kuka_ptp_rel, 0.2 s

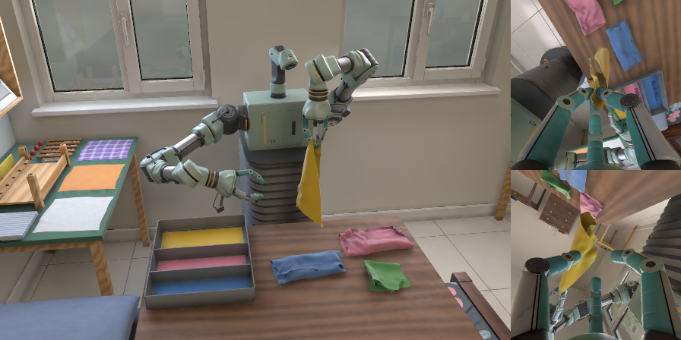R joints 57 58 -46 104 -71 76 13, 466 -155 219, 1 93 -36, -100 1 0, 50, tips 0 -33 146, 29 17 146, -28 17 147. L joints 139 8 -116 70 -78 115 13, 484 35 394, 0 0 -100, 100 -1 0, 0, tips 0 9 148, 6 -5 149, -5 -4 148. Torso joints 239. Base. Camera 1727 -331 973, -88 12 -47, 14 99 -2

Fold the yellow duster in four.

R: GRIP(50.5)
L: GRIP(9.3)
